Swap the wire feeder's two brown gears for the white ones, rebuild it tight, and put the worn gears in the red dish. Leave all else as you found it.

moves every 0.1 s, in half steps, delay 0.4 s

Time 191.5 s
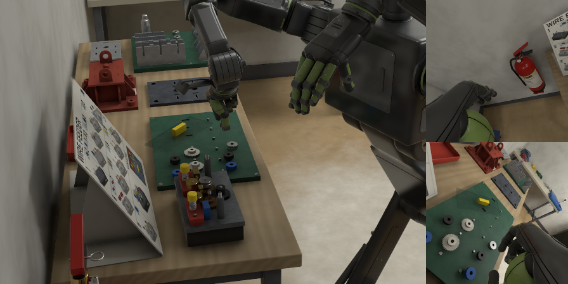C528 R499686622514599504475499597019t517523606i517570608m506543574r490540566l479539560e489611663 L545620520501600501584499554096t515512623i521394624m504394625r487393622l472396602e622605494

R481514422499502502500
R486524442499502502500
R490536467
R495546487497502501500
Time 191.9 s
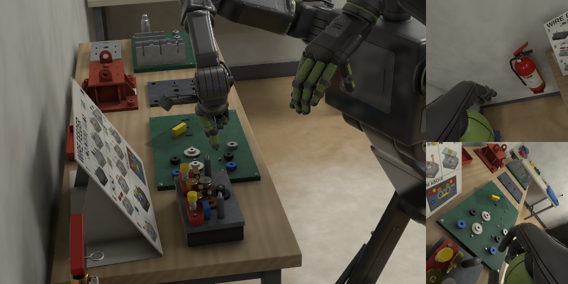C528 R493686597514599503479500598019t517523606i517570608m506543574r490540566l479539560e491611640 L545620520501600501584499554096t515512623i521394624m504394625r487393622l472396602e622605494

R498544499
R499534502
R501518503
hold
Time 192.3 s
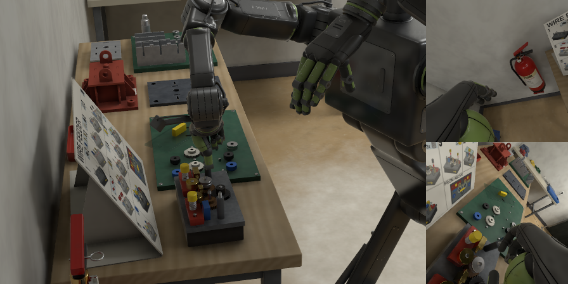C528 R491693588514599503481500598019t517523606i517570608m506543574r490540566l479539560e492617631 L545620520501600501584499554096t515512623i521394624m504394625r487393622l472396602e622605494

hold
hold
R500508504
R499516506
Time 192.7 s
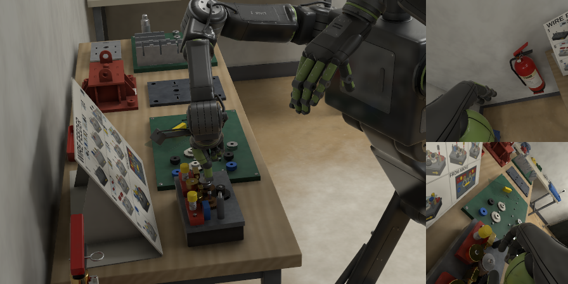C528 R491698588514599502481500598019t517523606i517570608m506543574r490540566l479539560e491620630 L545620520501600501584499554096t515512623i521394624m504394625r487393622l472396602e622605494

R500522504
R501520503
R501520503
R500516504
R501510503
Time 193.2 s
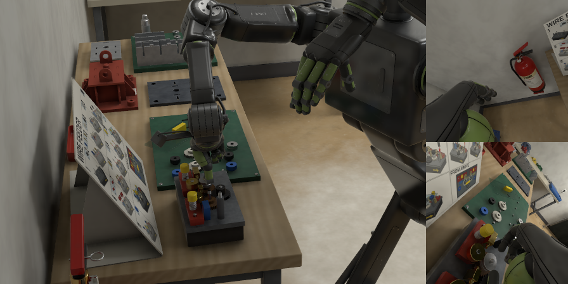C528 R491700588514599502481500598019t517523606i517570608m506543574r490540566l479539560e491622630 L545620520501600501584499554096t515512623i521394624m504394625r487393622l472396602e622605494

R501502503
hold
hold
Rt501505500i501495500
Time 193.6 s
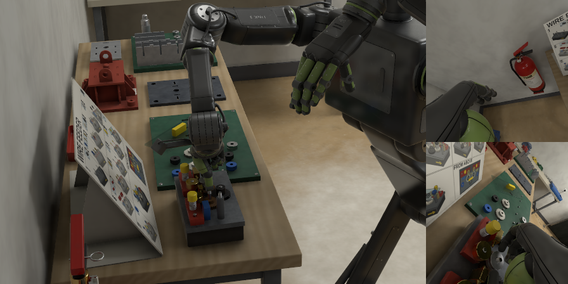C528 R491705588514599502481500598019t517523606i517570608m506543574r490540566l479539560e491624629 L545620520501600501584499554096t515512623i521394624m504394625r487393622l472396602e622605494

hold
Ri500495500
Rt500499499i500499499
Rt499501498i500497498m500500499r500500498l500500499
Rt500504498i501495497m500500497r500500497l500500497
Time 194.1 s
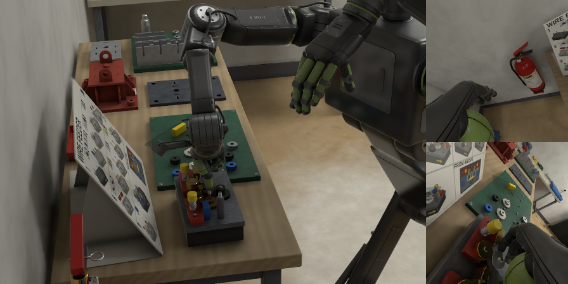C528 R491705588514599502481500598015t517526607i517567608m506543574r490540566l479539560e491624629 L545620520501600501584499554096t515512623i521394624m504394625r487393622l472396602e622605494

R501492503t500506498i501495498
R501478503t501506499i501494499m500500497r500500497l501500497
R501458503m500500497r500500497
R501442503i501493498m500500497l501501498
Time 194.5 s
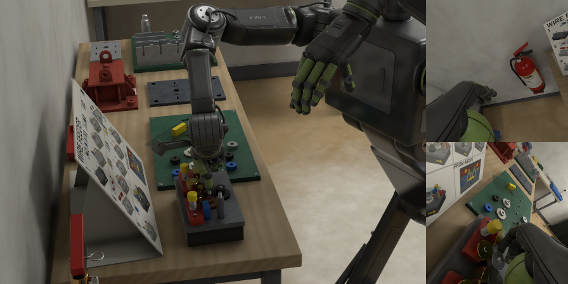C528 R491705588514599502481500598014t517526606i517566607m506543573r490540565l479539559e491624629 L545620520501600501584499554096t515512623i521394624m504394625r487393622l472396602e622605494

R500436504t500506498m500500497r500500497l500500498
R500440504
R502450516501498498500m500500497r499500497l500500498
R502464536e498472530
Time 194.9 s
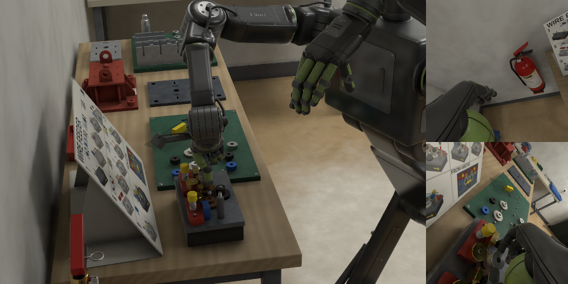C528 R491697588514599502481500598013t518526606i517566608m506543569r491540561l480539555e491620631 L545620520501600501584499554096t515512623i521394624m504394625r487393622l472396602e622605494

R499476558
R500484581m500501498r500501498l500501499
R500492600500498500500
R500498616
